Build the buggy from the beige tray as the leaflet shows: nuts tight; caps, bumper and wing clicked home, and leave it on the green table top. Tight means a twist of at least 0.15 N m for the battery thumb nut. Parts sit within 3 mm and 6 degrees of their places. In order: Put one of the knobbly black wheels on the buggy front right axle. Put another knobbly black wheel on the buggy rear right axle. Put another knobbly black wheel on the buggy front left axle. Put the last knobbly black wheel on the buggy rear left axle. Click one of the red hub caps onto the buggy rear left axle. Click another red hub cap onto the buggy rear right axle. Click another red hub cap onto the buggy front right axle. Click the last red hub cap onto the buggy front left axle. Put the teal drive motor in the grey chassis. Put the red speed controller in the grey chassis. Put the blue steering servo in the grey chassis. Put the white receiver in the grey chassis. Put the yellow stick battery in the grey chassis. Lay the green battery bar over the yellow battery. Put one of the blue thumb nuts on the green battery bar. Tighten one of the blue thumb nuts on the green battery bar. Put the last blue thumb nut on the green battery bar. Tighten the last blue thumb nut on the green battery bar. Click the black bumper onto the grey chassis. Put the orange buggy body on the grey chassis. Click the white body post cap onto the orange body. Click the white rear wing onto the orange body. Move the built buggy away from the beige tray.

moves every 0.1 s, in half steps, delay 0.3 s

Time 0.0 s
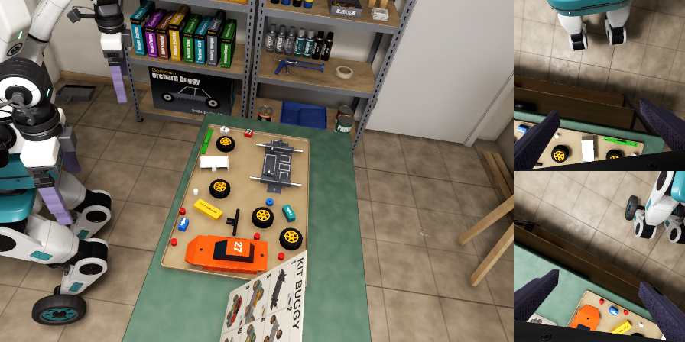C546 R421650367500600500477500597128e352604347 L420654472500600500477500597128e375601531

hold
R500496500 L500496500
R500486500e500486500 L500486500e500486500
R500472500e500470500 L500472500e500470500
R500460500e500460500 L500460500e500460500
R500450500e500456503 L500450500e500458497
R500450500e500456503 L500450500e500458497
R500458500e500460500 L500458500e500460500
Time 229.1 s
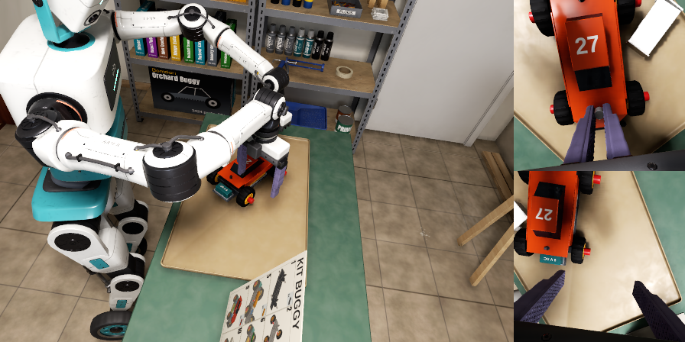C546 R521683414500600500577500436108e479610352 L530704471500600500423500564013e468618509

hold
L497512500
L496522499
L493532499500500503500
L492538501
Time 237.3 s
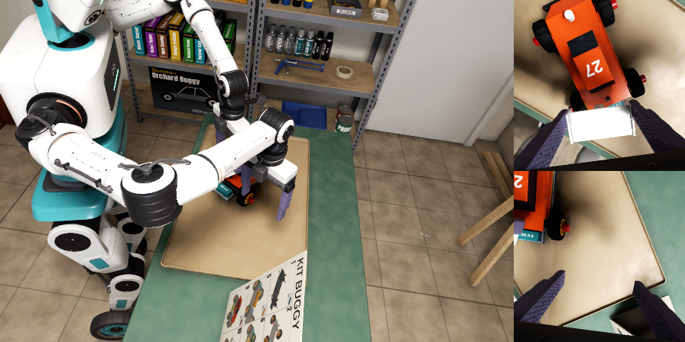C546 R525683395500600500577500436108e473612340 L501691441499600500562500422097e461593498

L500512500
hold
hold
L503506500500498500500
L504512501
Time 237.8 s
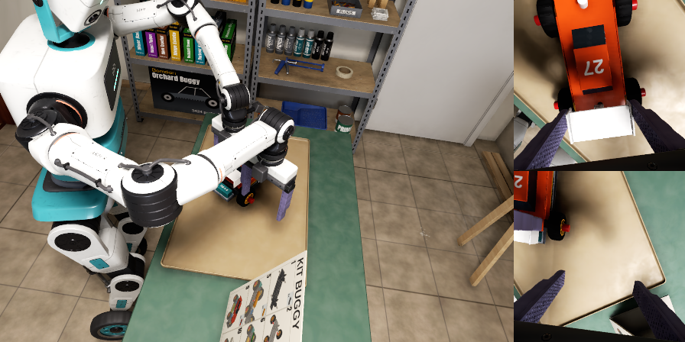C546 R525683395500600500577500436108e473612340 L502699439500600500576500435097e464601497

L503514500
L500514500
L500514500
L500514500500500500500e506516502
L500508500
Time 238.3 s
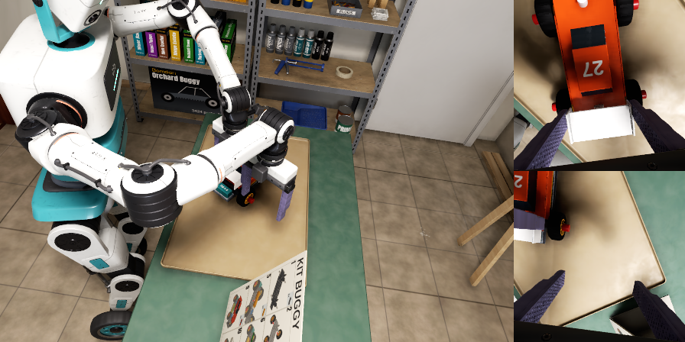C546 R525683395500600500577500436108e473612340 L503701439500600500577500436097e464603496

hold
hold
L497514500502500501500
L493528502
L489540504502502504500e507528501
L488550506e512544504
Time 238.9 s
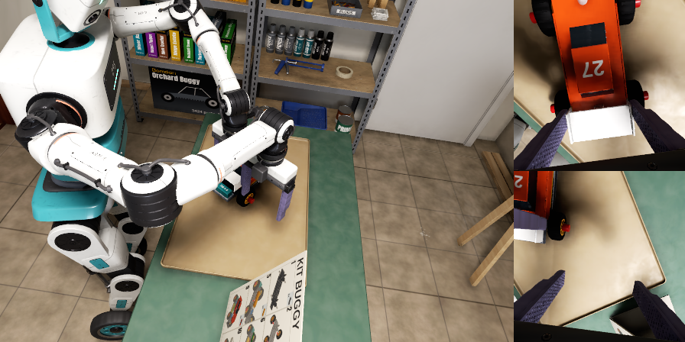C546 R525683395500600500577500436108e473612340 L503703439500600500577500436097e465605497

L488552506e509538505
R506504499 L489550507
L495534506502500504500
L501518506502500501500
L502504504
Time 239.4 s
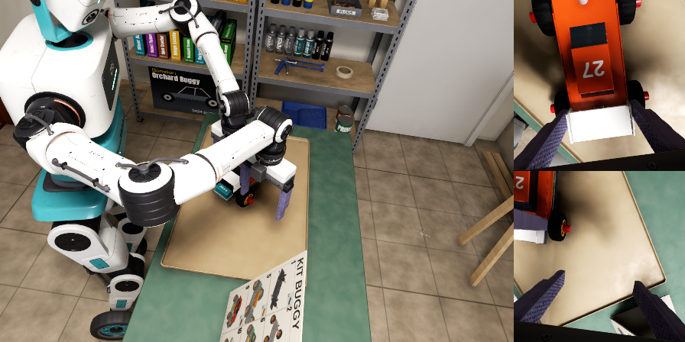C546 R524683395501600500577500436108e473612340 L502703439500600500577500436097e466608498

L503492503
L502490501500500500500
hold
hold
hold
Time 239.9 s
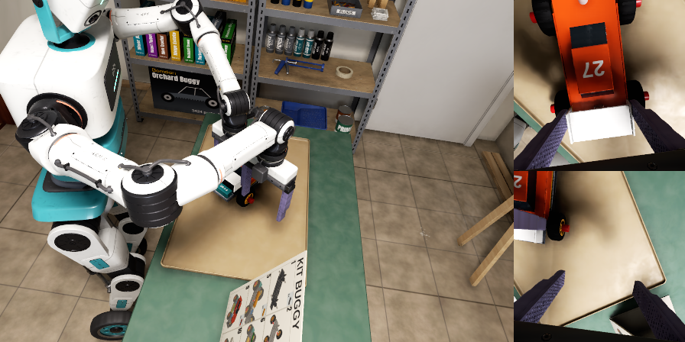C546 R525684395500600500577500436108e473612340 L502703439500600500577500436097e466607498

hold
hold
hold
hold
L500500500
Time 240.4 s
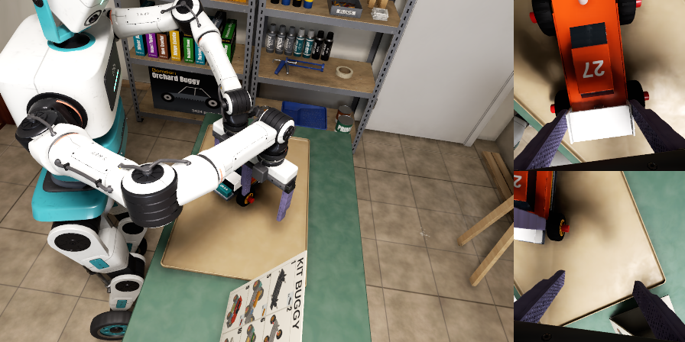C546 R525683395500600500577500436108e473612340 L502702439499600499577500436097e466607499

L500504500503500497510
L500504500501500498507
hold
R500500500
L500496500
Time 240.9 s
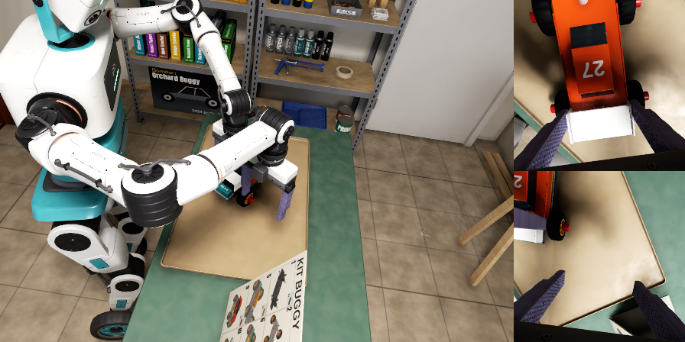C546 R525683395500600500577500436108e473612340 L502703439500600500577500436097e466607498

L500466503
L497436510
L489436540
R499500504 L484454571
R496504527 L478476598502500501500
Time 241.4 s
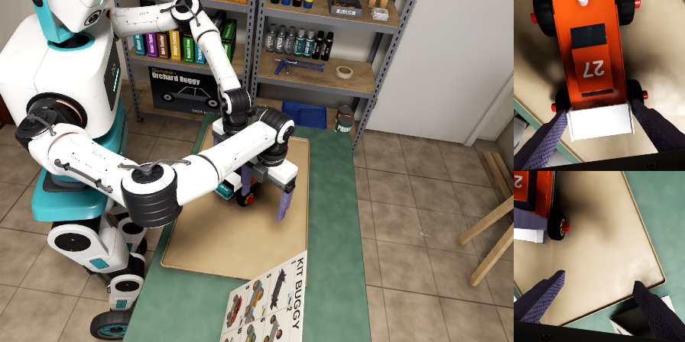C546 R525683395500600500577500436108e473612340 L503700439500600499577500436104e466606499

R493508551 L474490612
R491510559 L472496618
R490510564e523492542 L472496618
R488512585 L472494618
R485514608 L472494618
